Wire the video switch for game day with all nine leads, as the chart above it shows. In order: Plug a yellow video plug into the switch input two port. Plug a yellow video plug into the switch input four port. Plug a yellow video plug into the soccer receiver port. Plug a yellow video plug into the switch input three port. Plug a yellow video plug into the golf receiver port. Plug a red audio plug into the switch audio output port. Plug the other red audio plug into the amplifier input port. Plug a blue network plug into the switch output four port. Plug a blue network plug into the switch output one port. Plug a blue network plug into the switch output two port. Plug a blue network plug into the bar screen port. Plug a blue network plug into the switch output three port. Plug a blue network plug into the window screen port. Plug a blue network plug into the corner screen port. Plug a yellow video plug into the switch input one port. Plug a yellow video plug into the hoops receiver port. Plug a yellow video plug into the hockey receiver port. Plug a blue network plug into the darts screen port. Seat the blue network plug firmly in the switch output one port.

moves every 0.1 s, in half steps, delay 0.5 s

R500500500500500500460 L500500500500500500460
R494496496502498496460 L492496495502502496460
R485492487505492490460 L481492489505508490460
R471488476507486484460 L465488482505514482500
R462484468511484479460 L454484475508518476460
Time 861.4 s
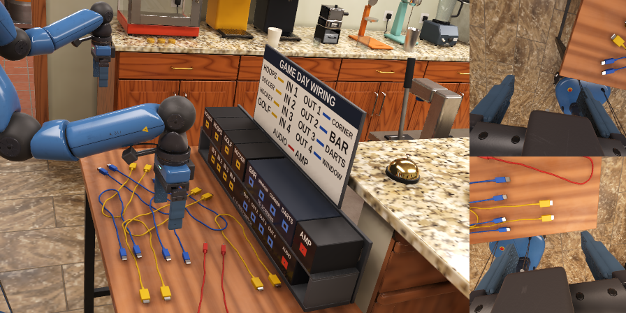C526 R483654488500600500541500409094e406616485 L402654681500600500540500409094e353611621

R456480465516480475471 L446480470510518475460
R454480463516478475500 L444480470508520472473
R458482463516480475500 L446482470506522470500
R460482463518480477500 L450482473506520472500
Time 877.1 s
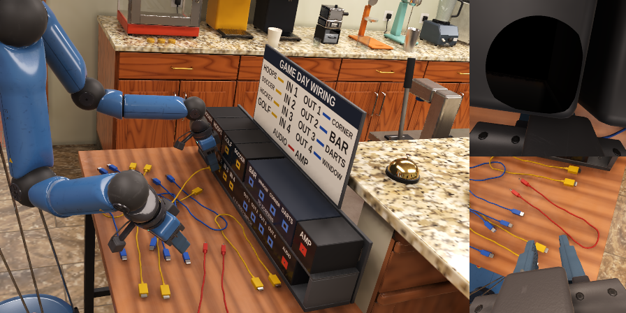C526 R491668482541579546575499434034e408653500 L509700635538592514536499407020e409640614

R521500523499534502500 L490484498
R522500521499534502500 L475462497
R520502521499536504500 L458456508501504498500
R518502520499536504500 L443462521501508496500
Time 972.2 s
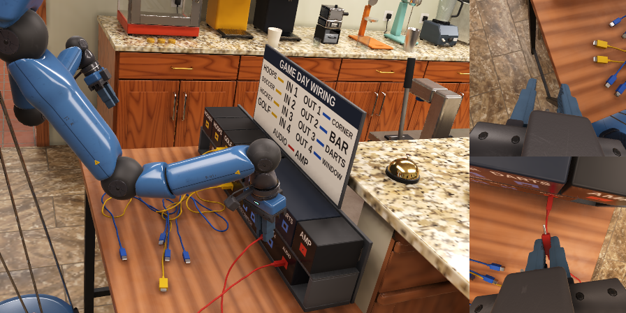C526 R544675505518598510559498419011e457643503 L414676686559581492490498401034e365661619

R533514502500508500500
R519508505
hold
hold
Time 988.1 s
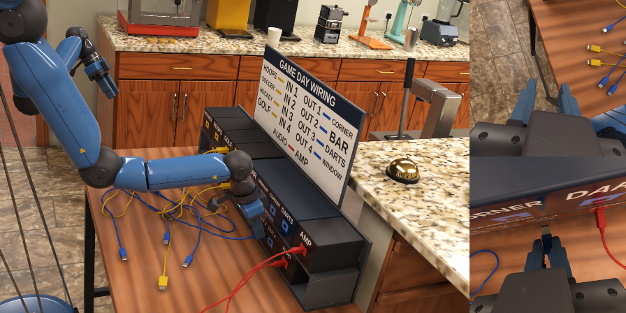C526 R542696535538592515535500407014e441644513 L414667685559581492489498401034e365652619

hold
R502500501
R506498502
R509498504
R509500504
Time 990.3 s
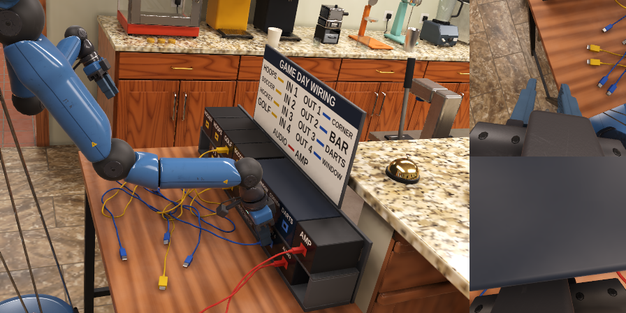C526 R547699537534593514536501407014e450638515 L414667685559580492489498401034e365652619

hold
hold
R509506505
hold
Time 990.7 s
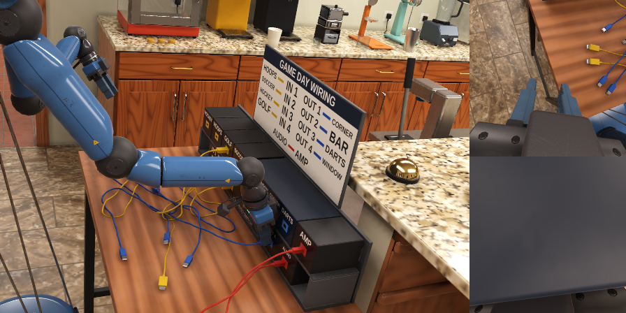C526 R547699537533593513536500407014e450638515 L414667685559580492489498401034e365652619

R505506504
R501506503500500500514
hold
hold
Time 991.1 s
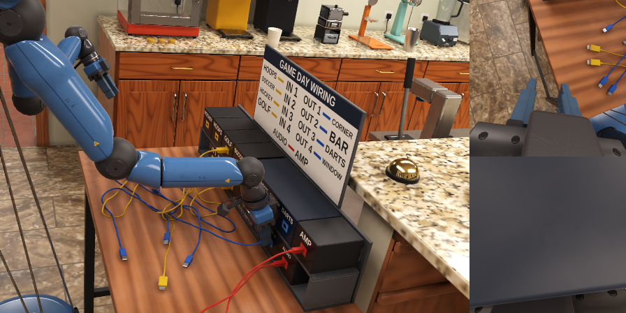C526 R547699537533593513536500407014e450638515 L414667685559580492489498401034e365652619

R502504501
hold
R491480496
R481458493
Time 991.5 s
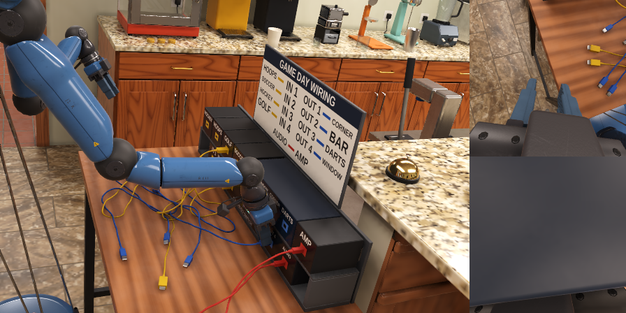C526 R547699537533593512536500407014e450639515 L414667685559581492489498401034e365652619

R477434493502506501500
R477412498502512501500
R475406503502518501500
R474410505502524501500
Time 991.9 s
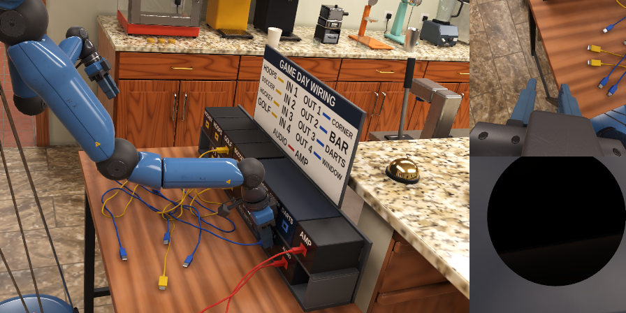C526 R547698537533593513536500407028e449639515 L414667686559581492489498401034e365652619

R469436507503530503500
R462470509507534505500
R460490508509536504500
R460496508510536502500
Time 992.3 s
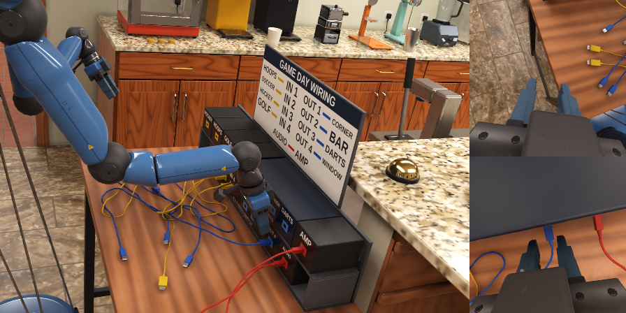C526 R542681537534593511528501404028e445641515 L414667685559581492489498401034e365652619

R459498506508536501500
R459498506508534501500
R460498508508534501500
R460500508508536501500
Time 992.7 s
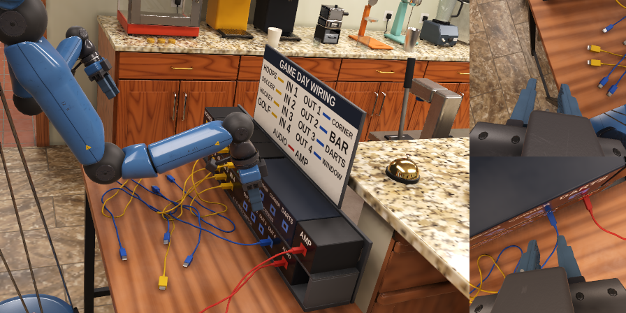C526 R535672538534594507507505400028e441643516 L414667685559581492489498401034e365652619

R459498508509536499500
R459498506510534497500
R459498506510534497500
R459498506508536497500
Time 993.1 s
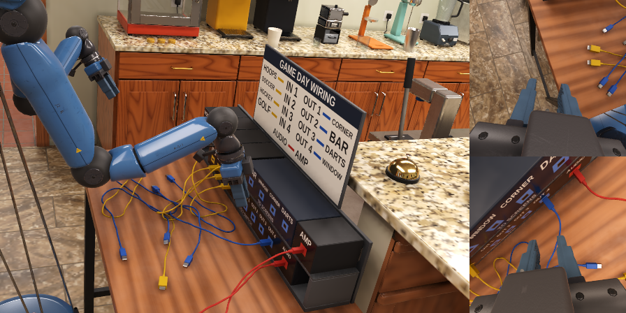C526 R525671540536593504476513404028e433647516 L414667685559581492489498401034e365652619

R460498508508536497500
R460500508508534497500
R459498508508534495500
R459498508507534494500
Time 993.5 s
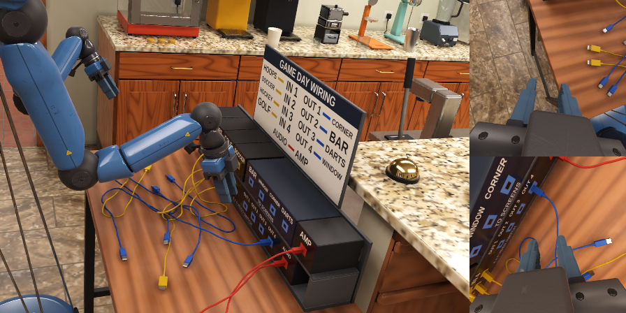C526 R516671541538593500451520415028e426649515 L414667685559581492489498401034e365652619

R459498506507534494500
R459498506507536494500
R459498508505536491500
R460498508505534491500
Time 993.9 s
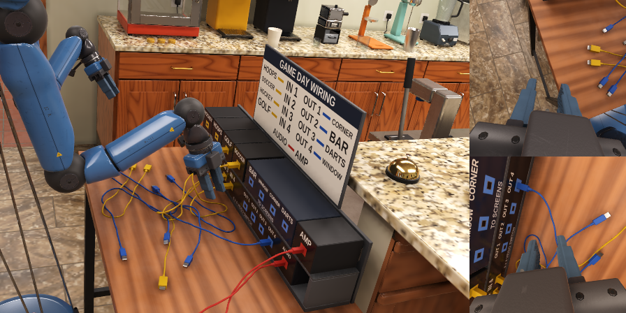C526 R507670543540591495431527433028e418651514 L414667685559581492489498401034e365652619

R461498506505534491500
R459500506503536493500
R459516506499534497500
R459536506497534503500
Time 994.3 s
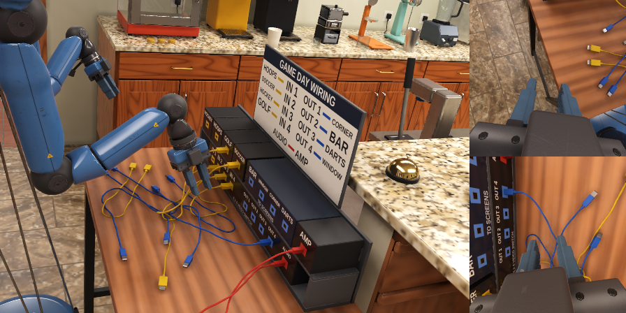C526 R499670544543590489419533452028e412652513 L414667685559581492489498401034e365652619

R466554504493528512500
R475568503490520520500
R480574501489516524500
R483572500491514524500
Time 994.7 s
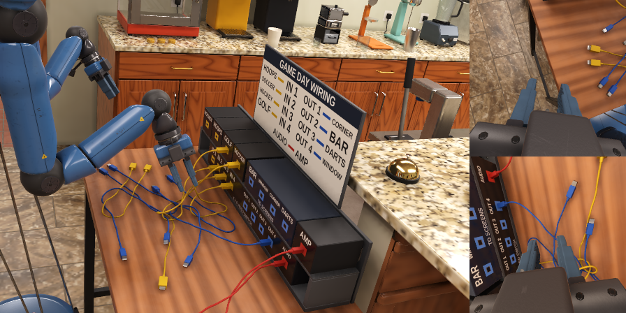C526 R490670546544587480411539476028e408653512 L414667685559581492489498401034e365652619

R485558501494512521500
R489542502496508516500
R494524500
R498506499499500502500
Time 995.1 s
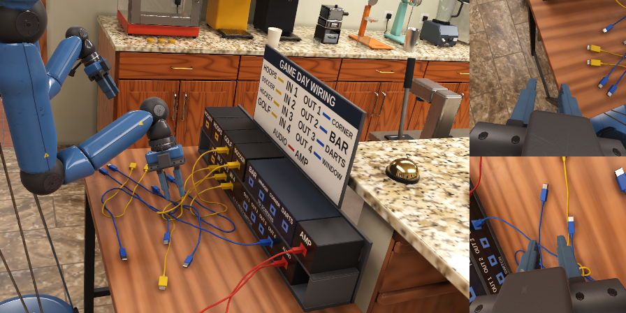C526 R482685547527590465404526493028e410652514 L414667685559581492489498401034e365652619

R500500500
hold
hold
R500514496503500499500
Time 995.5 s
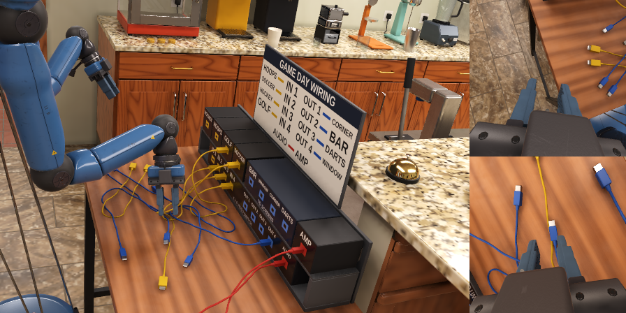C526 R480695547514591460401515498028e413652517 L414667685559581492489498401034e365652619

R501532487503498497500
R499536485502498494500
R499532487502498494500
R499520491
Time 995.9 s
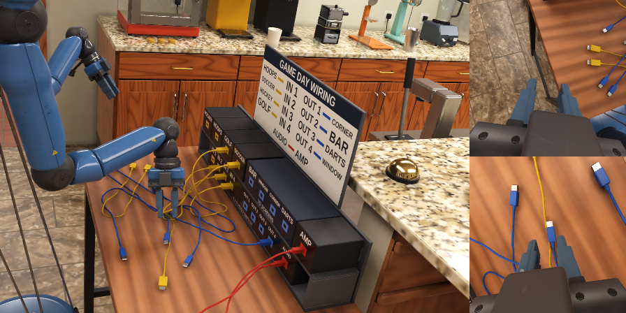C526 R480695547514591460401515498028e413652517 L414667685559581492489498401034e365652619

hold
hold
R500500500
hold
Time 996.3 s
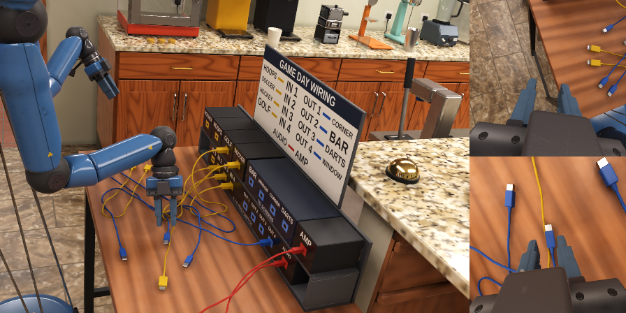C526 R480703544518591462402518497028e410653514 L414667685559581492489498401034e365652619

hold
hold
R499498497
hold
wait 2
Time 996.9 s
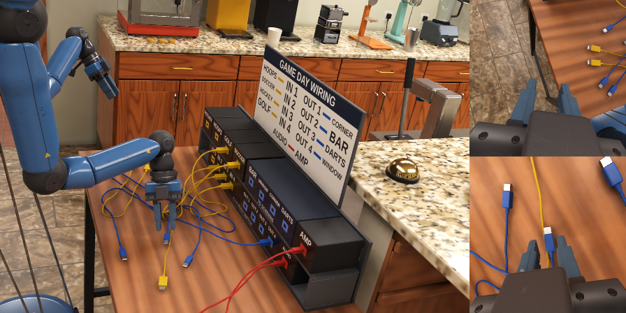C526 R480704544518591462402518497028e409653513 L414667685559581492489498401034e365652619

R502504501
R502508501
R503510499
R503510499
R502510501
R502510501
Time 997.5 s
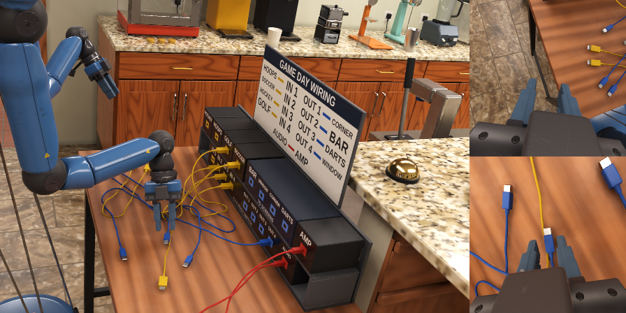C526 R480704544518591462402518497028e409653513 L414667685559581492489498401034e365652619

R500510500
R500510500
R502510501
R503510499
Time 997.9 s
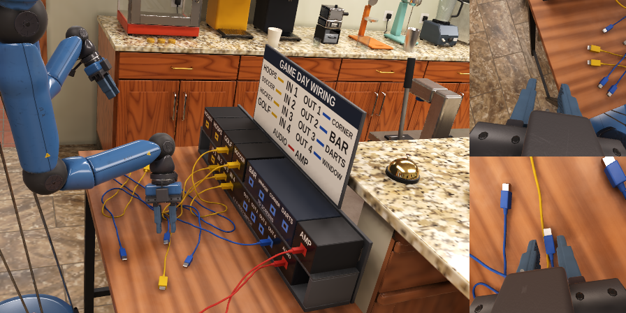C526 R480706544518591462402518497028e410653513 L414667685559581492489498401034e365652619

hold
R500502500
R500500500502500501472
hold
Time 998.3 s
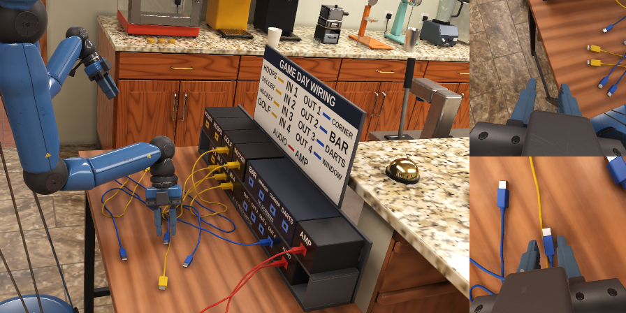C526 R481709544518591462402518497028e410653514 L414667685559581492489498401034e365652619

hold
hold
hold
hold
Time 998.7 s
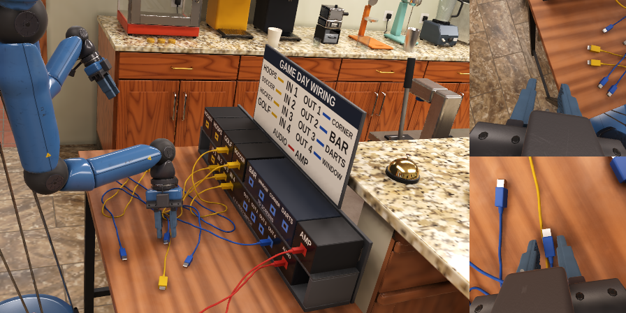C526 R481710544518591463402518497028e410653514 L414667685559581492489498401034e365652619

hold
hold
R500474500
R503446503499496497500
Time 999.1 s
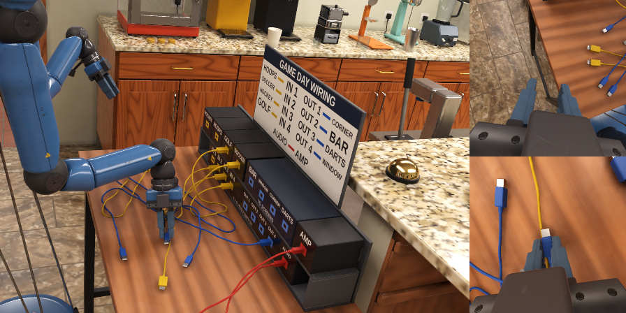C526 R481709544518591463402518497014e410653514 L414667685559581492489498401034e365652619

R508422507501490492500
R514404509503482486500
R517394511504478484500
R521394512504476484500
R525406518504470489500
R530422522503466493500
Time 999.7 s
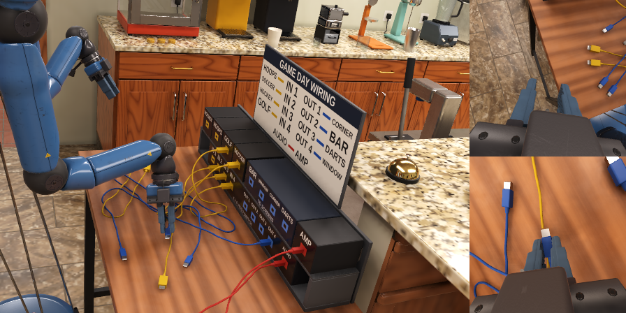C526 R482699544522591464402521494014e409653513 L414667685559581492489498401034e365652619

R530450522501464498500
R531476520499464502500
R531490520496462505500
R528496522493462506500
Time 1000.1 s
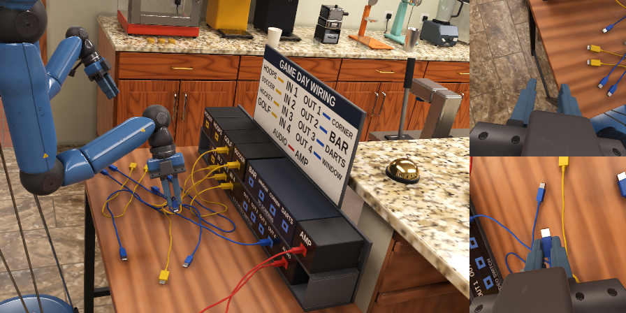C526 R485679547536589472407531479014e409653513 L414667685559581492489498401034e365652619

R528500522494464504500
R528500522496464505500
R528500522494464504500
R528498522494464504500
